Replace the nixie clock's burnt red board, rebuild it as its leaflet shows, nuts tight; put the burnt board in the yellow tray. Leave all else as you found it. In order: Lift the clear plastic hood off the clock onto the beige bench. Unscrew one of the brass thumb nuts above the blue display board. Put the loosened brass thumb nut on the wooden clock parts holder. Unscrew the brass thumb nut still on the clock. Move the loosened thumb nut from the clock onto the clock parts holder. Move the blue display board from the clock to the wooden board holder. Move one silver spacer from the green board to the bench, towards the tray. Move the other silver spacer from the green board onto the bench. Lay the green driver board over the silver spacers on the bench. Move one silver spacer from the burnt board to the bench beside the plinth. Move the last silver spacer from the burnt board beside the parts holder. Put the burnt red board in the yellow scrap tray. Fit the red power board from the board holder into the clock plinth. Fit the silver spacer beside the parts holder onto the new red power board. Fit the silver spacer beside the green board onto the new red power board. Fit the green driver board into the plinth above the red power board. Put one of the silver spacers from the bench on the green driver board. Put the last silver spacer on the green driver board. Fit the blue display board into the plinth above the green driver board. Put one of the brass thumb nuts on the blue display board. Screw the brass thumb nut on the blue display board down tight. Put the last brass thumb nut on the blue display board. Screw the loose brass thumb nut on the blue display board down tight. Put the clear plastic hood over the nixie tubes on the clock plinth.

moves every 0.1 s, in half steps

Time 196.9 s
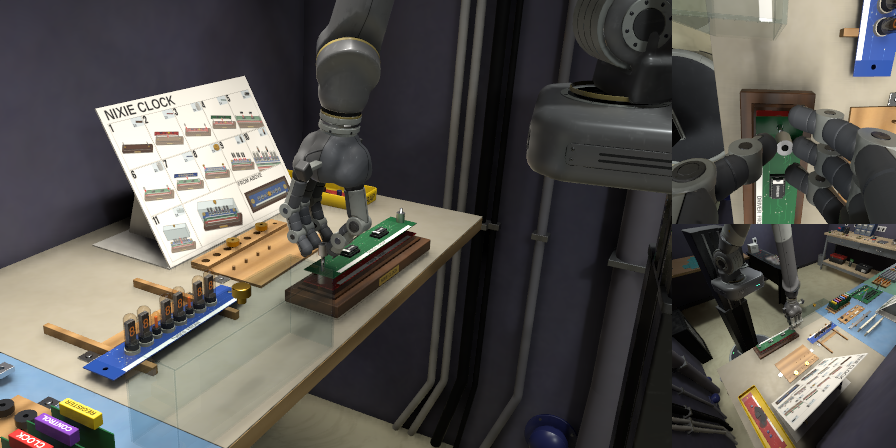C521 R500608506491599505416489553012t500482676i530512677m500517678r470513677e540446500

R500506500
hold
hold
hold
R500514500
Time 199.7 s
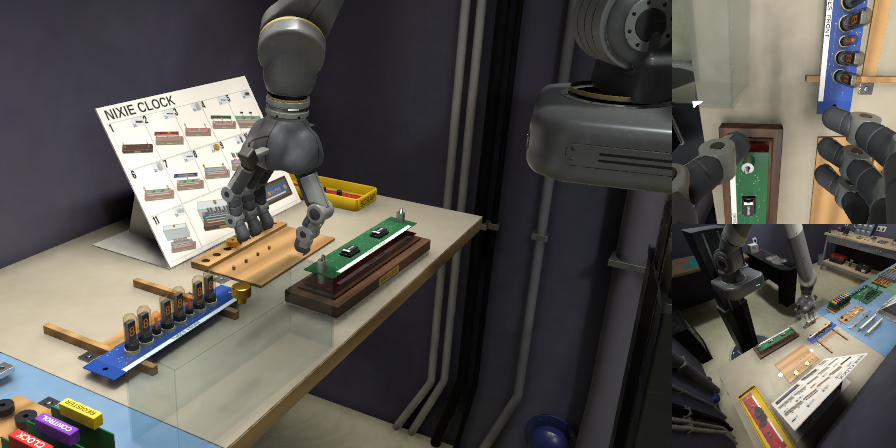C521 R480601497493600505415492552063t500456676i530542678m500542679r470542678e539448497

R408508456498498498500
R408520456496498498500
R410530458498498498500
R412532458498498500500
R416530458498498500500
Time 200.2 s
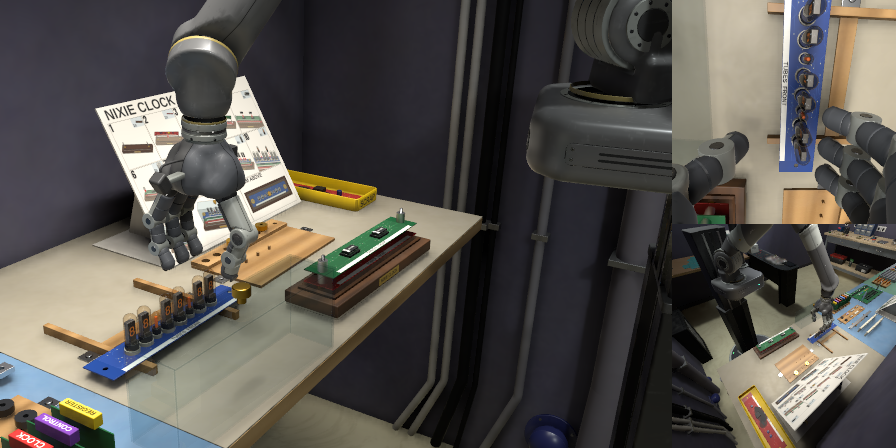C521 R455608484496600503414496550063t500455676i530542678m500542679r470543678e524463492

R431526468498498500500
R452520477
R475508487500498502500
hold
hold
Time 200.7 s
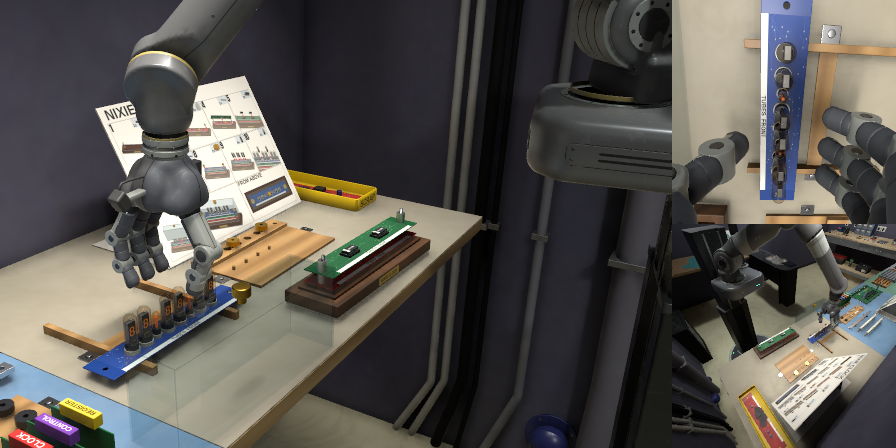C521 R446611480497600502413496549063t500455676i530542678m500542679r470543678e518473489

R502500502
hold
hold
R500524500
R500552500
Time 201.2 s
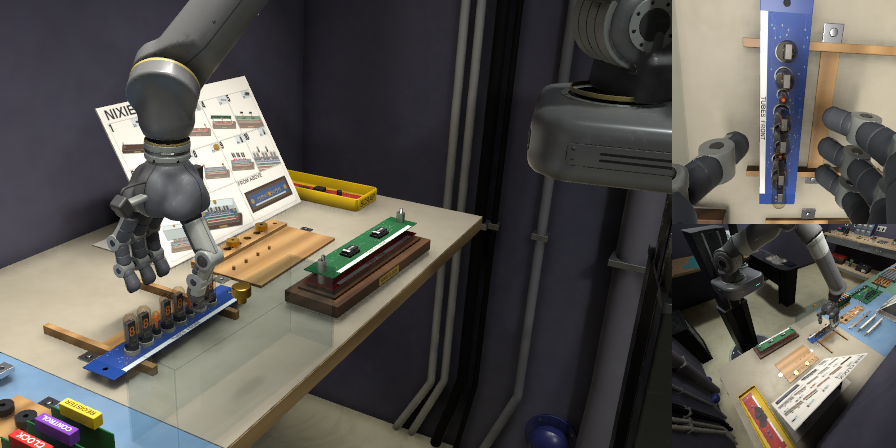C521 R446613480496600502413496549063t500455676i530542678m500542679r470543678e517474489

R500572500
R498574500
R500558500
R500536502
R500516502
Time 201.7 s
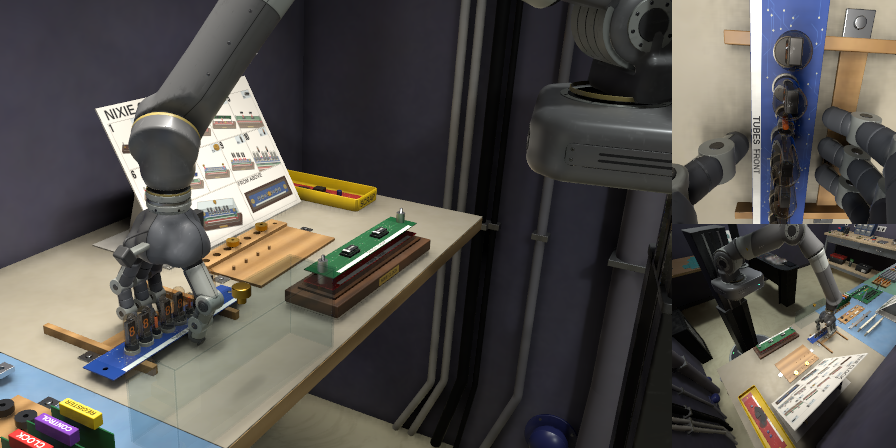C521 R446630480497600502413496549063t500455676i530542678m500542678r470542678e512486488

hold
R502502500
Rt500504500i500496500m500495500r500496500
Rt500505500i500495500r500495500
Rt500505500i500495500m500494500
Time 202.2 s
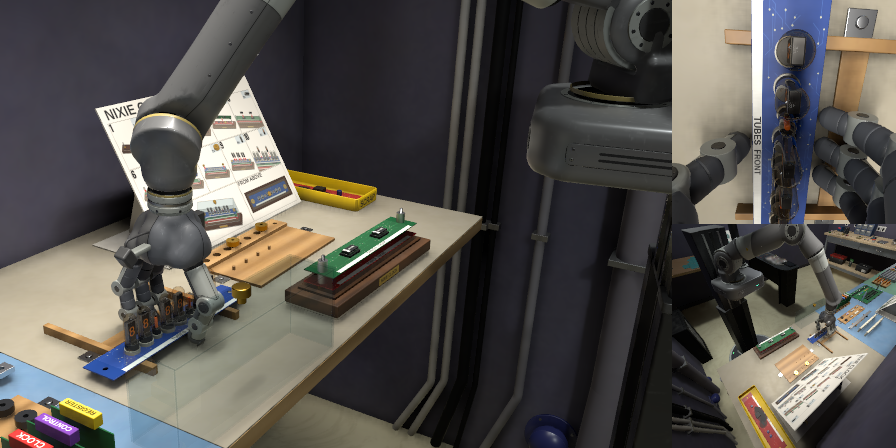C521 R446630480497600502413496549057t500457676i530539678m500538679r470539678e512486488

Rt500505500i500495500m500495500r500495500
Rt500505500i500495500r500495500
Rt500501500i500499500m500499500r500501500
Rt500508498i500498499m500496498r500498499
Rt500516497i500494499m500492498r500494499
Rt500521495i500491498m500489497r500491498
Ri500491498
Rt500520495i500489498m500487498r500490498
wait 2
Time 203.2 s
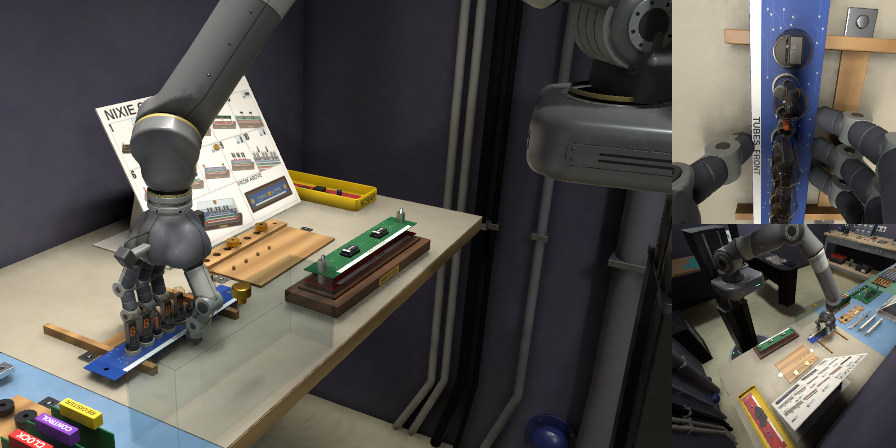C521 R446630480497600502413496549050t500461676i530535678m500535678r470535678e512486489

R500486500i500490498m500488497
R500466502
R506440505
R517426512
R543436533
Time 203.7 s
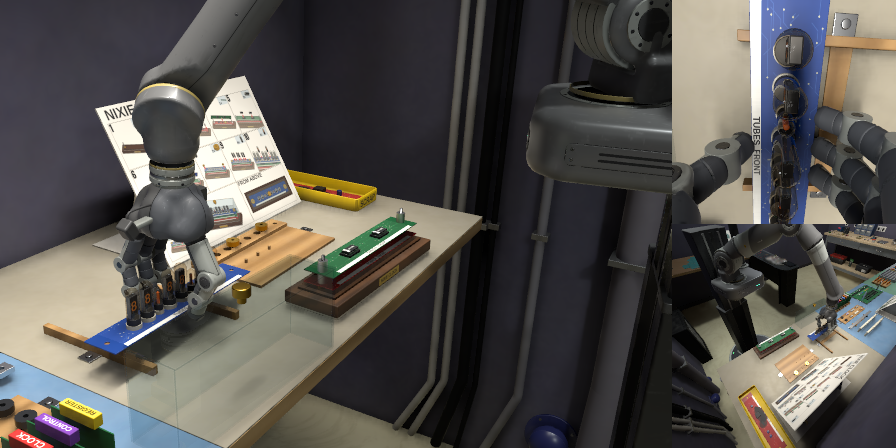C521 R448619481496600502413496549050t500461676i530535678m500535678r470535678e516476490

R567456552498502498500
R578470559
R578472561500502500500
R578472559
R578472559500502498500
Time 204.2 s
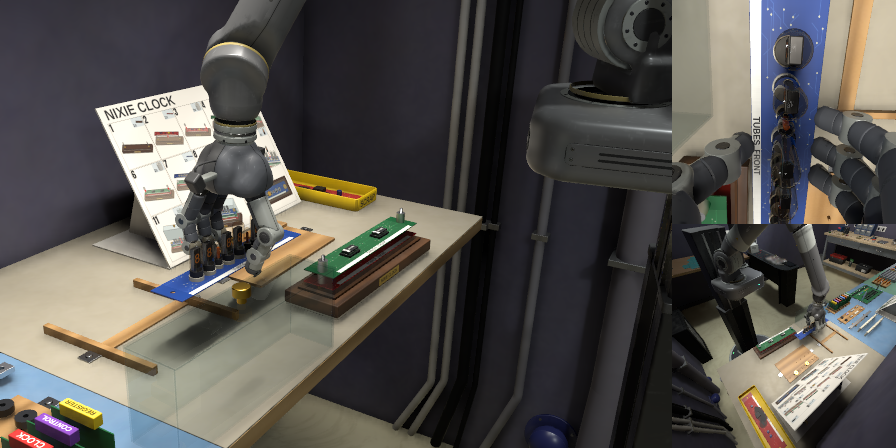C521 R468609497495600502414495550050t500461676i530535678m500535678r470535678e527459499

R578474561
R578474561500502498500
R580472559
R580472559500502498500
R578478561
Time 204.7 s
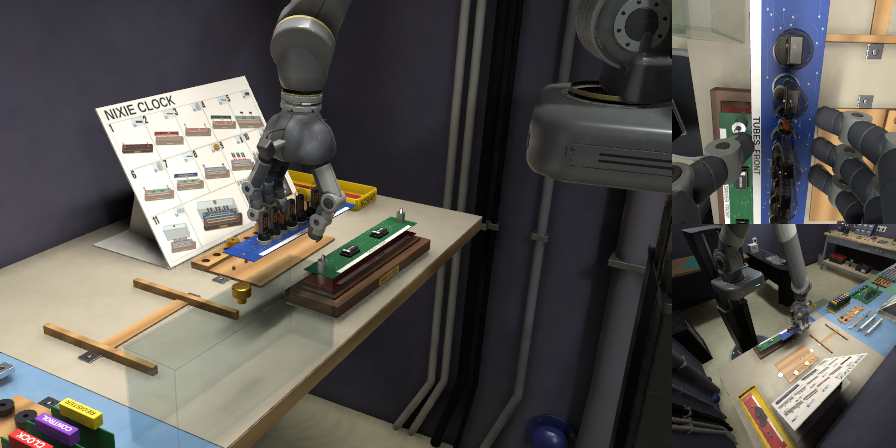C521 R491602514496600502415496552050t500461676i530535678m500535678r470535678e541446509

R578484563500502498500
R580500561
R578516559500502498500
R570528554
R559536547500502500500
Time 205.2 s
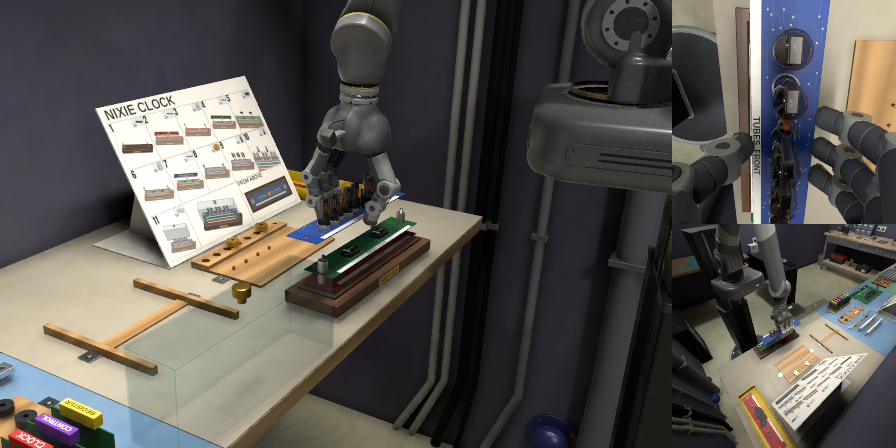C521 R512604530496600501415496553050t500461676i530535678m500535678r470535678e549442520

R537536528
R517532512
R504518502502500498500
hold
hold
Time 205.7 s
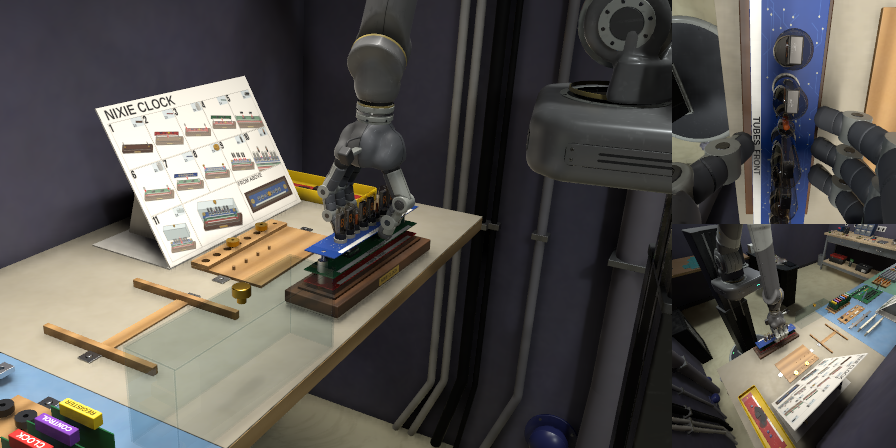C521 R517611534497600502416496554050t500461676i530535678m500535678r470535678e545446524

R500498500
hold
R498502500
R498504500
R500504500
